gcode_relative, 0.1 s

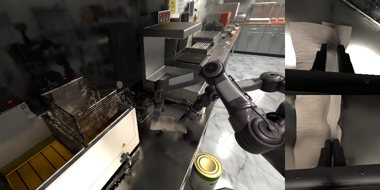R 486 286 31, 17 54 -82, 93 -37 -6, 3. L 545 440 33, 3 6 -100, 93 -37 0, 18. Camera -156 626 720, 83 -11 -55, -18 -98 -7

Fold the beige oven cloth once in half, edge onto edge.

T1 G91 G1 X0.0 Y0.0 Z0.0 A0.0 B0.0 C0.0 S5.1
T2 G91 G1 X0.8 Y2.3 Z-0.1
